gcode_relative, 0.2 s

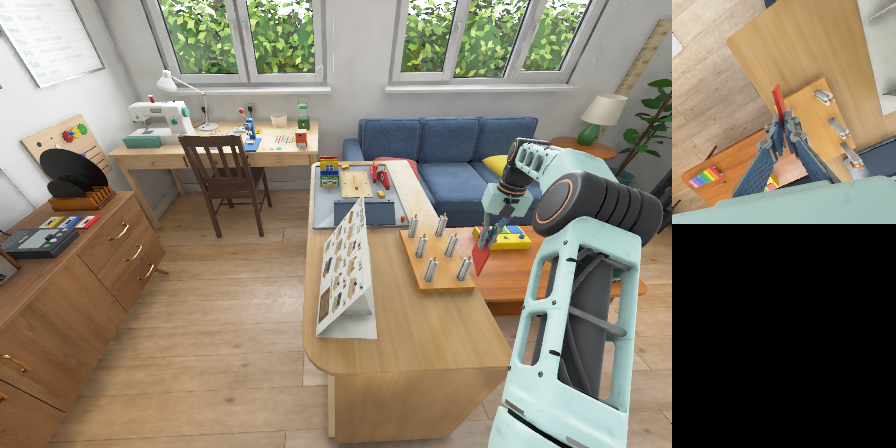R 674 -151 260, -1 0 -100, 0 100 0, 5. Base. Camera 4 154 810, 75 17 -63, 22 -98 0

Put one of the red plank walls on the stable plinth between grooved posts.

G91 G1 X0.0 Y0.0 Z0.0 A0.0 B0.0 C0.0 S0.2
M100 (base) 11.3 -29.7 2.6
